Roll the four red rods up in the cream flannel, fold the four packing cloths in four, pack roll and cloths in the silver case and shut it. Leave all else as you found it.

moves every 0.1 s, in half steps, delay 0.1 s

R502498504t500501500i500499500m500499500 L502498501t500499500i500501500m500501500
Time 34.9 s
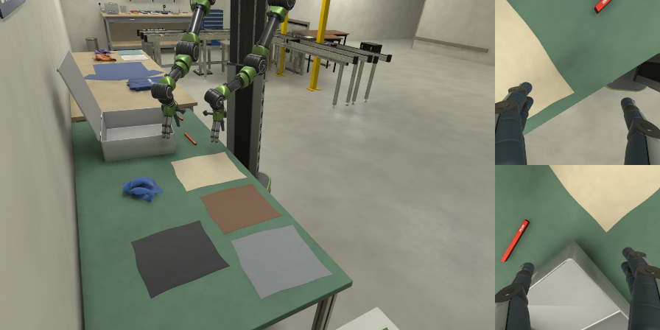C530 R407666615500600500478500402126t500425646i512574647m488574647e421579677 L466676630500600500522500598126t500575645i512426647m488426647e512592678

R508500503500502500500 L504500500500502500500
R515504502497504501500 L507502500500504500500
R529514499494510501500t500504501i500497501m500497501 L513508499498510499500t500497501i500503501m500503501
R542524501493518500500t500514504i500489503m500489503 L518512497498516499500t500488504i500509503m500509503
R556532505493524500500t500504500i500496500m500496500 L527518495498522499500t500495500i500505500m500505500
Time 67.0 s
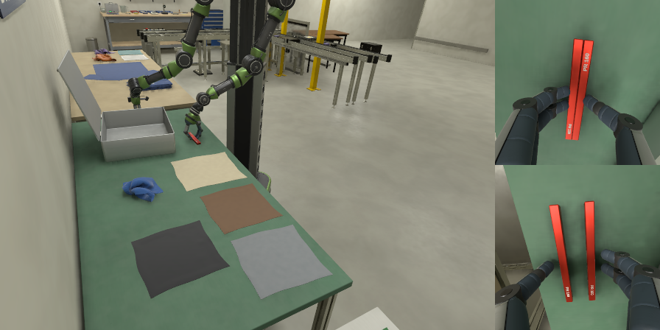C530 R321697731500600499548499412069t500456645i512543647m488543647e404601734 L425698663500600500416500446018t500517645i512482646m488481646e509599703

hold
hold
Rt500505500i500496500m500496500
Ri500495500m500495500
Rt500505500
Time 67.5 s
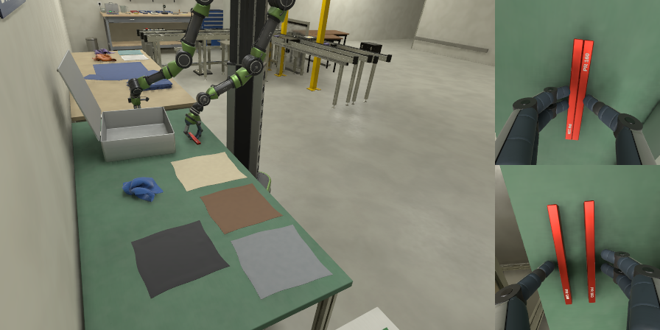C530 R321698731500600499548499412065t500459645i512541647m488541647e404601734 L425698663500600500416500446018t500517645i512482646m488481646e509599703

R502500501t500505500i500495500m500495500
Rt500505500i500495500m500495500
Rt500505500i500495500m500495500
Rt500505500i500495500m500495500
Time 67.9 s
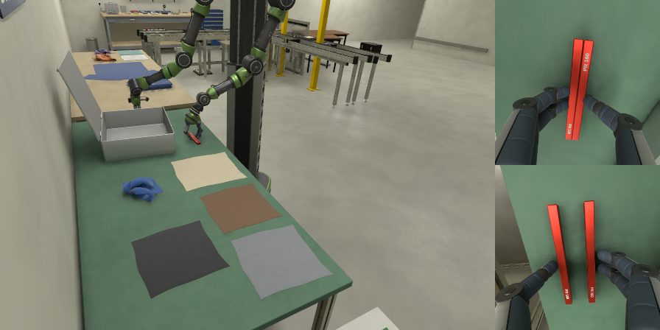C530 R321698731500600499548499412055t500464645i512536647m488536647e404601734 L425698663500600500416500446018t500517645i512482646m488481646e509599703

Rt500505500i500495500m500495500
Rt500505500i500495500m500495500
Rt500505500i500495500m500495500
Rt500505500i500495500m500495500
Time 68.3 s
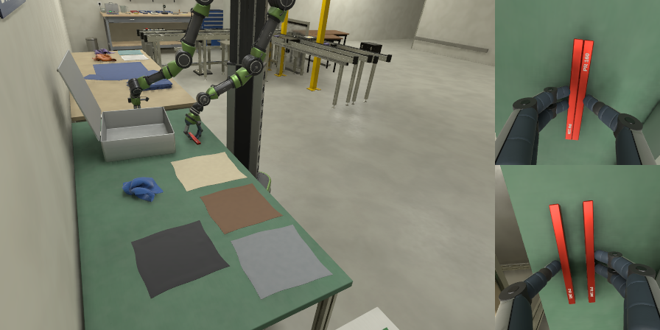C530 R321698731500600499548499412046t500468645i512532647m488532647e404601734 L425698663500600500416500446018t500517645i512482646m488481646e509599703

Rt500505500i500495500m500495500
Rt500505500i500495500m500495500
Rt500505500i500495500m500495500
Rt500505500i500495500m500495500
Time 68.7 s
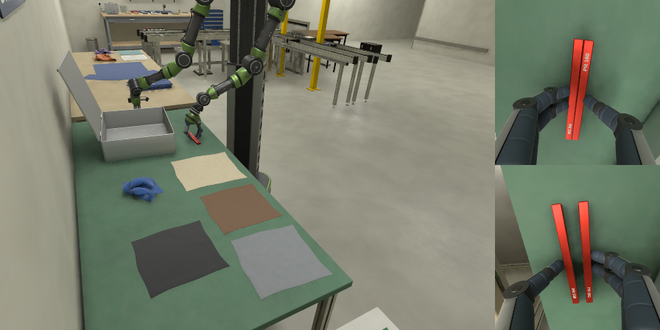C530 R321698731500600499548500412036t500473645i512527647m488527647e404601734 L425698663500600500416500446018t500517645i512482646m488481646e509599703

Rt500505500i500495500m500495500
Rt500505500i500495500m500495500
Rt500505500i500495500m500495500
Rt500505500i500495500m500495500
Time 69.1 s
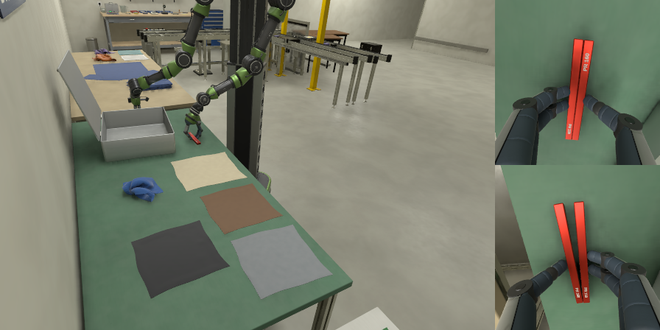C530 R321698731500600500548500412026t500478645i512521647m488522647e404601734 L425698663500600500416500446018t500517645i512482646m488481646e509599703

Rt500505500i500495500m500495500
Rt500505500i500495500m500495500
Rt500501500i500499500m500499500
Rt500508497i500494498m500494498
Rt500516493i500488495m500488495
Rt500521490i500484493m500483493
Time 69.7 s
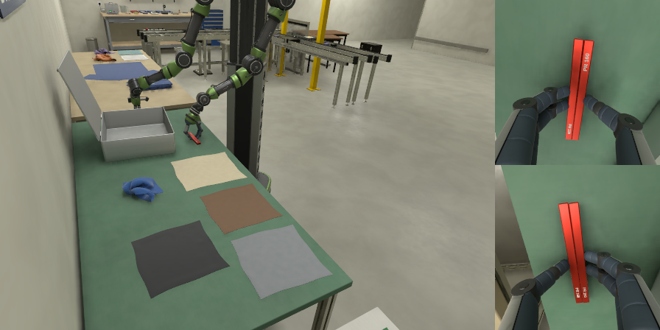C530 R321698731500600499548500412020t500481645i512518647m488518647e404601734 L425698663500600500416500446018t500517645i512482646m488481646e509599703

hold
Ri500484494
Rt500519492
hold
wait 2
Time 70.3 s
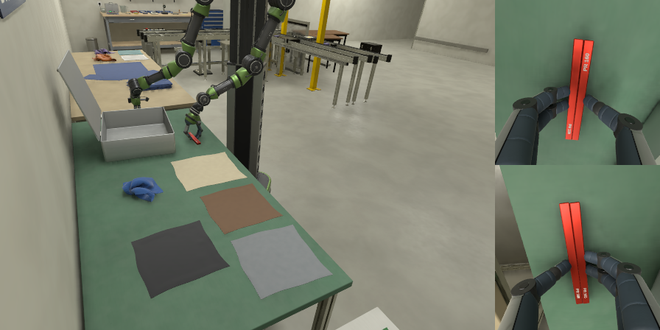C530 R321698731500600499548499412018t500482644i512517646m488518646e404601734 L425698663500600500416500446018t500517645i512482646m488481646e509599703

hold
hold
hold
hold
hold
Rm500483494
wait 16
Rt500518493
hold
hold
hold
R503494502 L504494500
R503490502 L504490500
R503480502 L507482500500498500500
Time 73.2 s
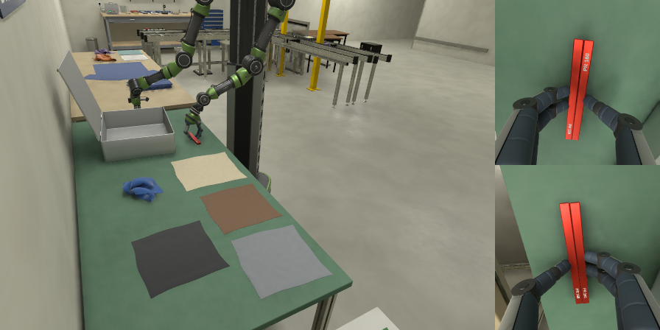C530 R321698731500600499548499412018t500482644i512517646m488518646e404601734 L426698663500600500416500446018t500517645i512482646m488481646e509599703

R503470502 L507476500t500483493i500517493m500517493
R504464500500498500500 L510474499502496501500
R504464500 L510474499502496501500
R503468499m500483493 L510478499500496500500m500516494
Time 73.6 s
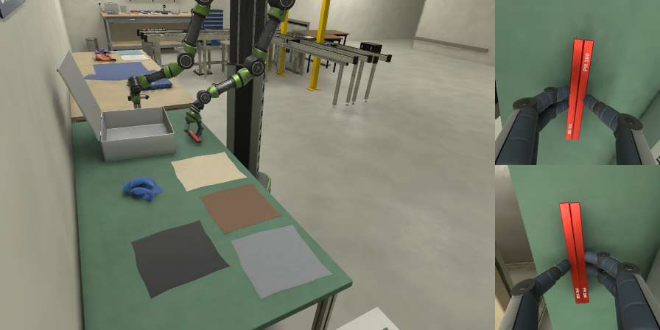C530 R321693731500600499549499413018t500482644i512517646m488518646e407602735 L427694663500600501417500444018t500517645i512482646m488482646e513600704

R502476501 L507482500t500482493
L504488500
hold
hold
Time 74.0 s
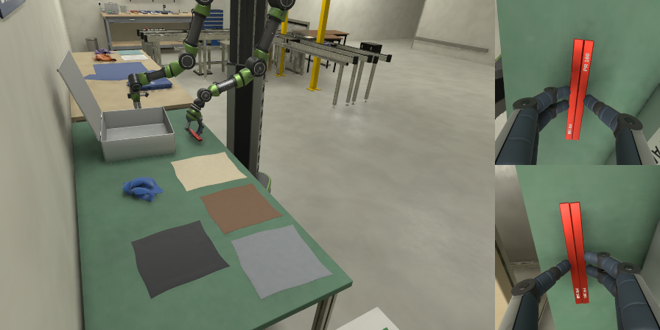C530 R321690731500600499549499413018t500482644i512517646m488518646e408602735 L427692662500600500417500443018t500517645i512482646m488482646e514601705

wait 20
Ri500483493
hold
hold
hold
hold
hold
hold
hold
hold
hold
hold
hold
hold
hold
hold
hold
hold
hold
R504482500500498500500 L506498502
R506464502500496500500 L509498501500498500500
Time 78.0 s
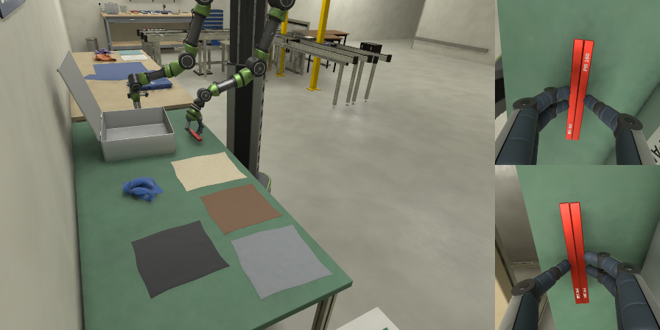C530 R321690731500600499549499413018t500482644i512517646m488518646e409602735 L427692662500600500417500444018t500517645i512482646m488482646e514601705

R510438499500492500500 L514496500500496500500
R513416499500488500500 L520494498499492502500
R514400497500484500500 L525494497499490502500
R517394496500480500500 L531494496499488502500
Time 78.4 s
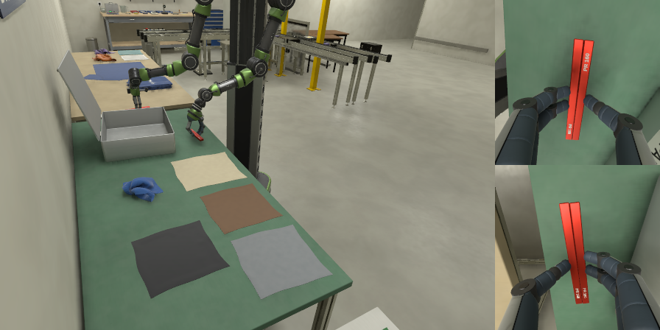C530 R323678731500600499554499416018t500482645i512517646m488518646e415604737 L430691662500600500420500441018t500517645i512482646m488482646e517602706

R518400495500478500500 L536494495500488500500
R521414492500476500500 L540492492500486500500
R530434483500470500500 L546492494500484500500
R539450472500464500500 L549490493500482500500
